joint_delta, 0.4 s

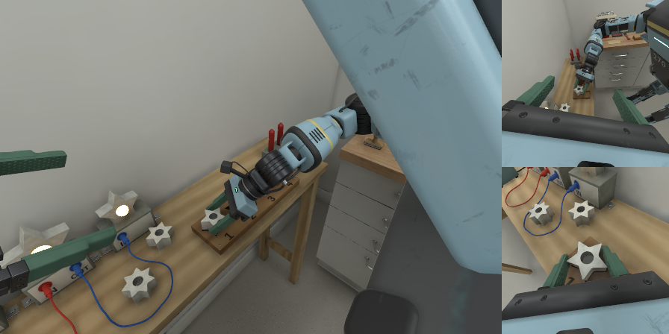R joints 108 38 -98 111 -135 37 43, 556 -33 51, 50 58 -64, 76 -65 0, 61. L joints 94 45 -21 95 -57 91 -56, 490 210 370, -1 -92 -40, -93 16 -34, 110. Torso joints 389. Base. Camera 218 255 566, 47 -63 -62, -81 -59 -1

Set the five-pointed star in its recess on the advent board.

R483498502493483495502490
